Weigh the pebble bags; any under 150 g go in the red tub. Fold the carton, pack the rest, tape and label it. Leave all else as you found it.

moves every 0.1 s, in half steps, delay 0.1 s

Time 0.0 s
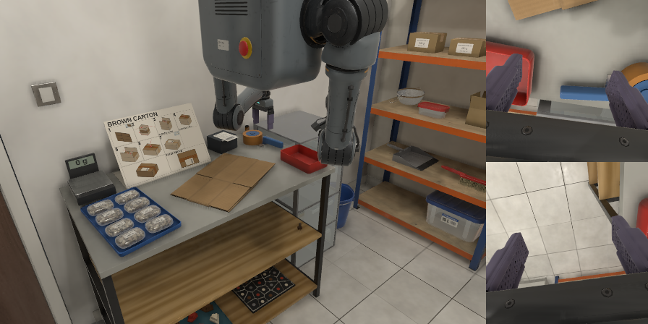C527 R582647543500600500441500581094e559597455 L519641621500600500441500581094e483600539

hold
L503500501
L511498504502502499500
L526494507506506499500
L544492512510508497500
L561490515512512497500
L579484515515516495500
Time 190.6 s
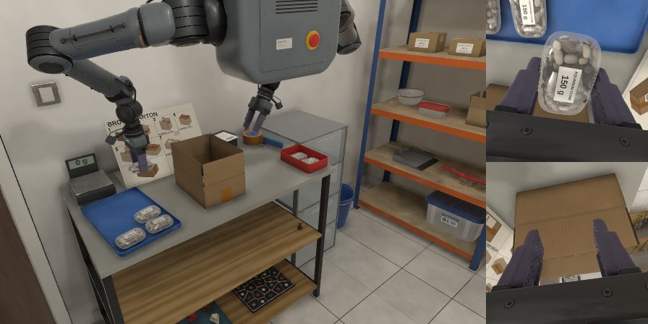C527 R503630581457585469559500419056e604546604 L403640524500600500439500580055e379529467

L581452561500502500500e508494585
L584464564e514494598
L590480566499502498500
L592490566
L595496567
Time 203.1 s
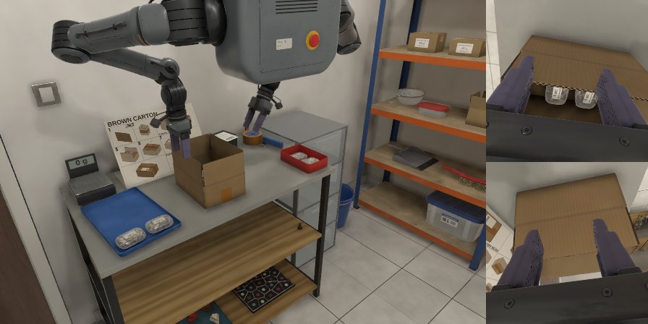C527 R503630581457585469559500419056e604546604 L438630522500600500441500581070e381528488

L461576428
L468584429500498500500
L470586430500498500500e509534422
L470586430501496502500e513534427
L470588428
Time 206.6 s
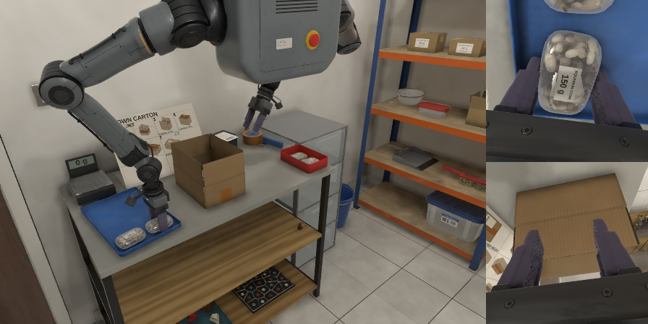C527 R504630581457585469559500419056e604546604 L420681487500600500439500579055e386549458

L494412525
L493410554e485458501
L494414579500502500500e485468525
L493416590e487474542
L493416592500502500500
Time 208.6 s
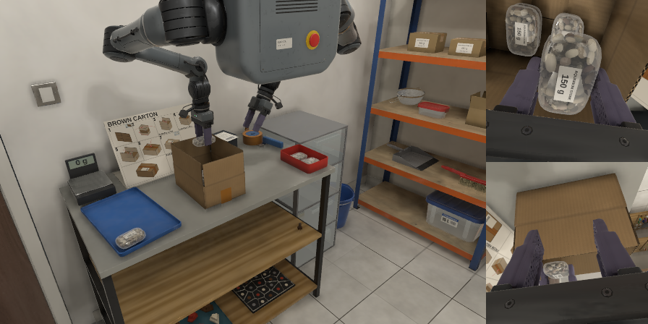C527 R503630581457585469559500419056e604546604 L457637563500600499441500581055e403534525

L503602501
L499604498
L497590499
L497564499
L497536499
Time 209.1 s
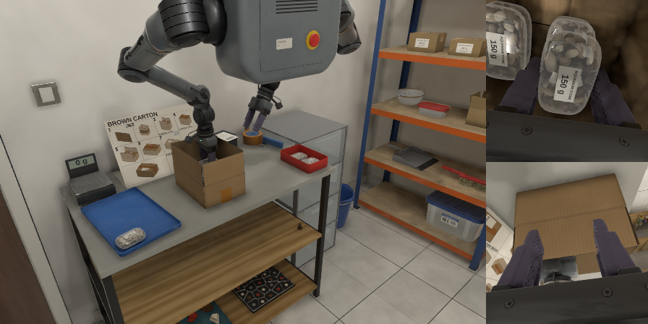C527 R504630581457585469559500419056e604546604 L458664564500600499441501581055e411550526

L497514499
hold
L500498500
hold
L500500500500500500515
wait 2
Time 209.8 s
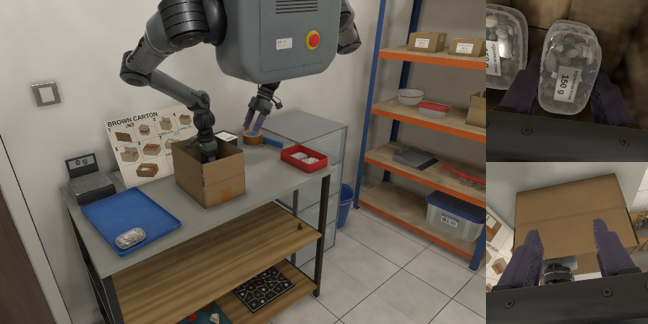C527 R503630581457585469559500419056e604546604 L458667564500600500441500581055e412553525

L500498500
hold
hold
L500472500
L500420500
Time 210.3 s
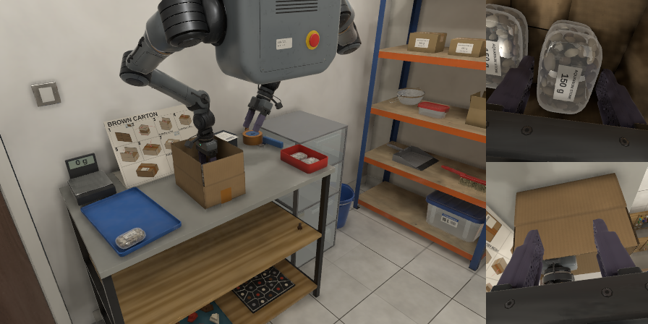C527 R504630581457585469559500419056e604546604 L458666564500600500441500581070e412553525

L496388500e462438499
L495382498e463434498
L486394489e461438488
L472412478e457444476
L454434465e451454459
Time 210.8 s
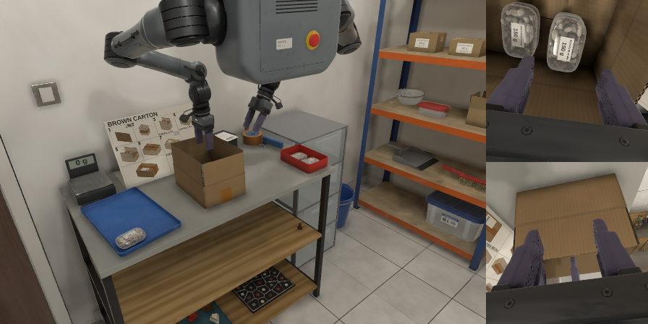C527 R504630581457585469559500419056e604546604 L455637562500600501441500581070e403538524

L437456453e444464440
L421474443e439472421
L408490434e440480404
L406502425e446484393
L411510421e455488389
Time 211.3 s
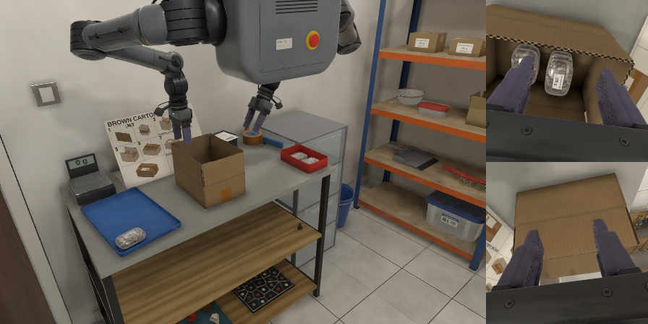C527 R503630581457585469559500419056e604546604 L435628547500600500441500581070e388529505

L424522417500498500500e467498390
L441538411500496500500e478508395
L456550406500494500500e487512400
L463558400500492500500e494512401
L466560398500492500500e499510402
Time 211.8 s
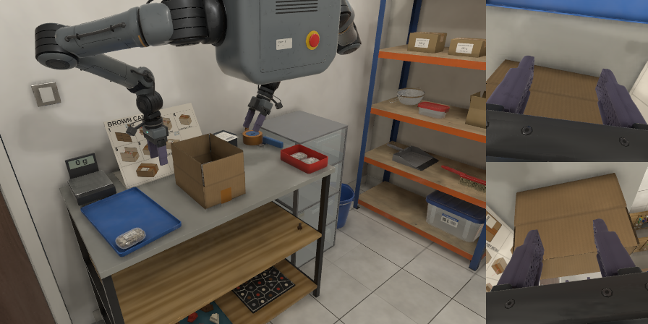C527 R503629581457585469559500419056e604546604 L417638522500600500438500579070e379529475

L468560398500494500500e506508406
L468562398500494500500e511506412
L468562398500492500500
L467560400500492500500
L467560400500492500500
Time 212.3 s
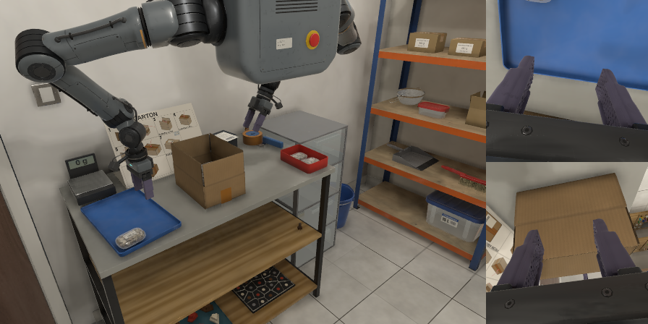C527 R503630581457585469559500419056e604546604 L408655494500600499433501574070e381531450

L467560400503492501500e519504442
L468560398503494501500e519508448
L474546419500496500500
L488520466
hold
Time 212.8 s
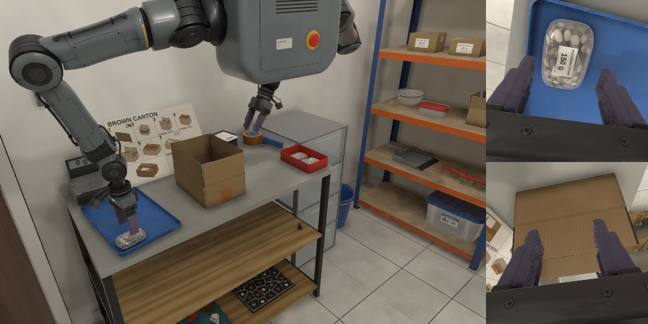C527 R504630581457585469559500419056e604546604 L400670469500600500429500570070e386533437

hold
hold
L500522500500500500506
L500544500
L503550501
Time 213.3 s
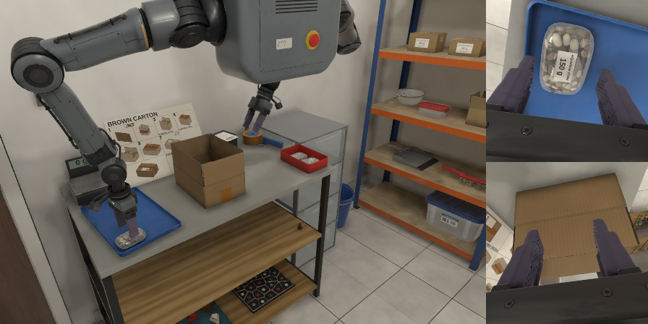C527 R503630581457585469559500419056e604546604 L400673469500600500429500570070e385534438

L500546500
L500528500
hold
hold
hold
hold
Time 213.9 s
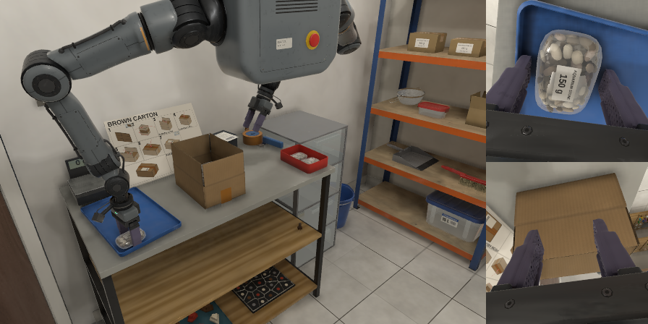C527 R503630581457585469559500419056e604546604 L400681469500600500429500570076e385541444

hold
L500500500500500500464
hold
hold
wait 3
L501478502
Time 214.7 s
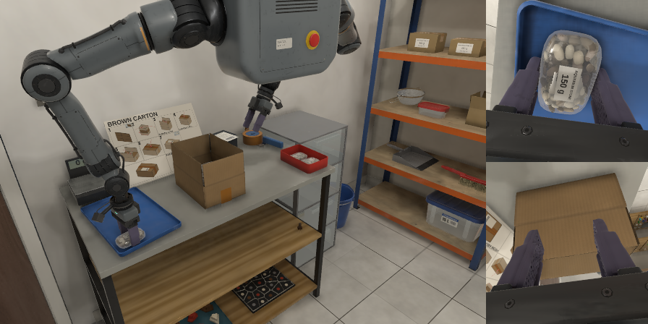C527 R503630581457585469559500419056e604546604 L400681469500600500429500570055e385541444

L503440505
L510418520
L526418545500504500500
L542424569500508500500
L547426579500508500500
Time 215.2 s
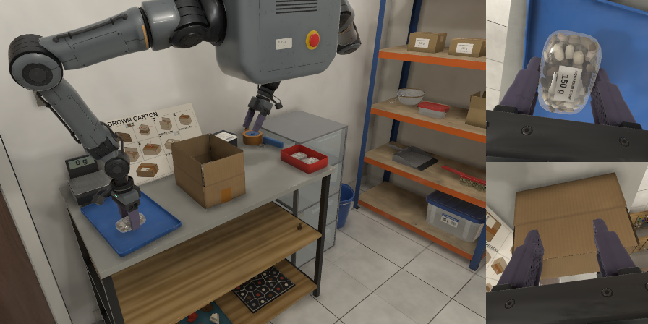C527 R503630581457585469559500419056e604546604 L403665474500600500430500571055e386532437

L548428581500508500500
L549430583500508500500e482500551
L550430585499508498500e479502568
L549428583497508499500e482508578
L553432581498508501500e484510590
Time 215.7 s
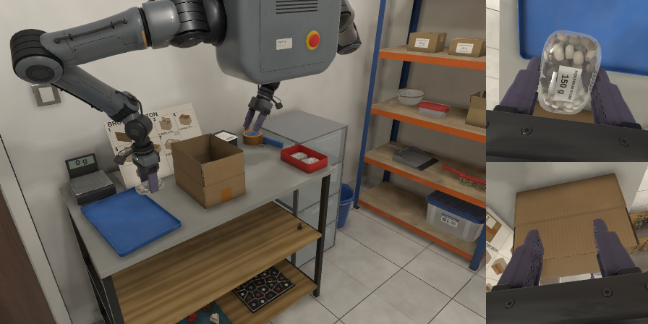C527 R504630581457585469559500419056e604546604 L417645497500600501436500577055e382531447

L555438582500508500500e488506604
L562448581500506500500e496506620
L571462577500504500500
L583478575499504498500e521506643
L593490573e534492657
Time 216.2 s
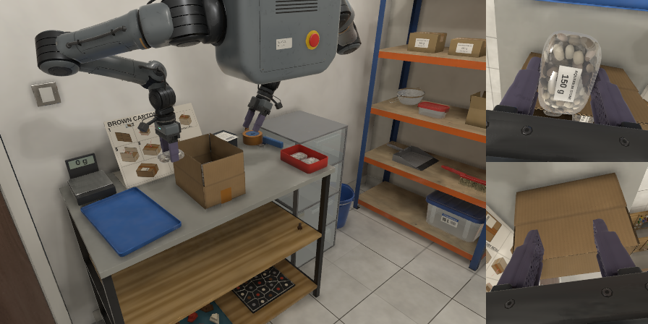C527 R503630581457585469559500419056e604546604 L433629519500600500441500580055e380533477

L595496572e552484657
L597498571e568480649
L591504565500500500500e574492624
L581516556e571514592
L566534544e558530561
